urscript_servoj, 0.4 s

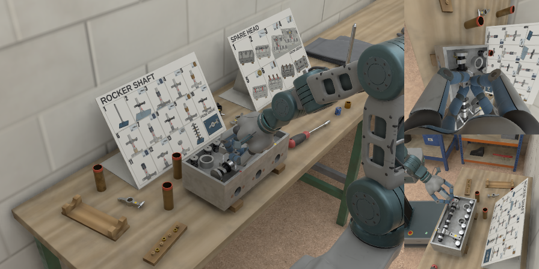R joints 103 -71 3 133 -11 7 32, 420 -332 179, 60 -15 -79, 37 -82 44, 9, tips 0 -19 157, 10 0 151, 0 9 152, -21 0 157. Torso joints 594. Base. Camera 34 570 908, 39 -72 -57, -89 -46 -1
servoj([1.7926, -1.2431, 0.0545, 2.3228, -0.1883, 0.1201, 0.5655])
rq_move(240)
set_thumb([0.000, -0.019, 0.157])
set_index([0.010, 0.000, 0.151])
set_middle([0.000, 0.009, 0.152])
set_ring([-0.021, 0.000, 0.157])
set_torso([0.594])
set_base([0.000, 0.000, 0.0000])

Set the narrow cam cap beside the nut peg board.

servoj([1.7735, -1.2680, 0.0151, 2.3414, -0.1620, 0.1348, 0.6002])
rq_move(255)
set_thumb([0.000, -0.005, 0.149])
set_index([0.000, 0.000, 0.145])
set_middle([0.000, -0.001, 0.145])
set_ring([0.004, 0.001, 0.143])
set_base([0.000, 0.000, -0.0001])
